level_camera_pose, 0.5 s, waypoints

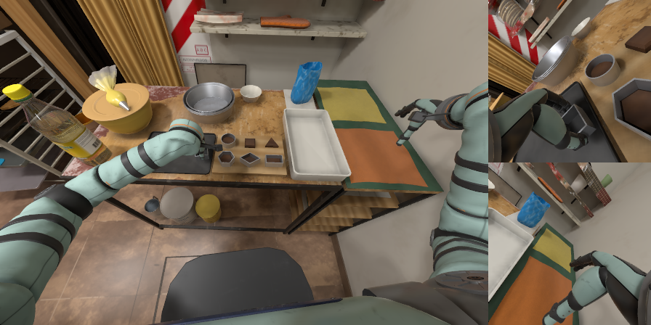R 426 305 322, 6 99 15, 36 -17 92, 81, tips 13 -10 103, 18 89 104, 3 90 105. L -144 471 364, -1 100 0, 18 0 -98, 42, tips 13 -11 105, 17 -66 105, 4 -66 105. Base. Camera 497, 1 83 56, 100 -2 0
R606576331506599515536483592081t500500500i500500500m500500500 L464618341499600500518500402042t500500500i500500500m500500500 B500500500

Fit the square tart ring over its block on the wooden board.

L477603344499600500512500401026t501487498i500509499m500506499
